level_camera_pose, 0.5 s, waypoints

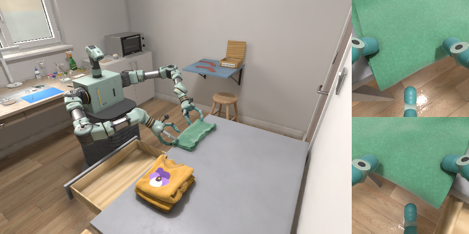R -22 691 959, 80 59 -7, -37 40 -84, 83, tips 0 -50 147, 43 25 147, -43 25 147. L 100 690 1130, 34 59 -73, -66 -41 -63, 84, tips 0 50 147, 43 -25 147, -43 -25 147. Base. Camera 1483, -1 50 87, 100 2 0
R494673490580559493463540416083t500500500i500500500m500500500 L525673532534559427434459437084t500500500i500500500m500500500 B500500500

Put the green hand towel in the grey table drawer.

R500673489580559493463540416084 L528672528534559427434459437084
